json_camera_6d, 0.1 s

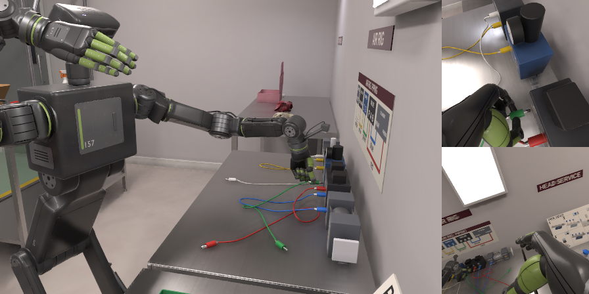R -222 -181 764, 61 38 70, 73 9 -68, 96, tips 15 -12 123, 21 106 124, 4 106 125, -13 107 122, -28 104 102. L 323 134 1259, 25 93 -25, -13 -22 -97, 2, tips 18 -34 106, 19 -57 108, 6 -45 63, -10 -43 55, -22 -42 50. Base. Camera 520, 0 -96 -28
{"right": {"position": [-0.222, -0.181, 0.764], "rotation": [0.322, -0.921, 0.220, 0.727, 0.092, -0.681], "gripper": 0.096, "thumb": [0.015, -0.012, 0.123], "index": [0.021, 0.106, 0.124], "middle": [0.004, 0.106, 0.125], "ring": [-0.013, 0.107, 0.122], "little": [-0.028, 0.104, 0.102]}, "left": {"position": [0.323, 0.134, 1.259], "rotation": [0.958, -0.279, -0.069, -0.134, -0.222, -0.966], "gripper": 0.002, "thumb": [0.018, -0.034, 0.106], "index": [0.019, -0.057, 0.108], "middle": [0.006, -0.045, 0.063], "ring": [-0.010, -0.043, 0.055], "little": [-0.022, -0.042, 0.050]}, "base": [0.000, 0.000, 0.000]}

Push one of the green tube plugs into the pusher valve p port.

{"right": {"position": [-0.222, -0.182, 0.764], "rotation": [0.321, -0.921, 0.219, 0.727, 0.092, -0.680], "gripper": 0.096, "thumb": [0.015, -0.012, 0.123], "index": [0.021, 0.106, 0.124], "middle": [0.004, 0.106, 0.125], "ring": [-0.013, 0.107, 0.122], "little": [-0.028, 0.104, 0.102]}, "left": {"position": [0.327, 0.133, 1.258], "rotation": [0.960, -0.270, -0.067, -0.129, -0.221, -0.967], "gripper": 0.000, "thumb": [0.019, -0.044, 0.102], "index": [0.020, -0.048, 0.102], "middle": [0.006, -0.045, 0.062], "ring": [-0.010, -0.043, 0.055], "little": [-0.022, -0.042, 0.050]}, "base": [0.000, 0.000, 0.000]}
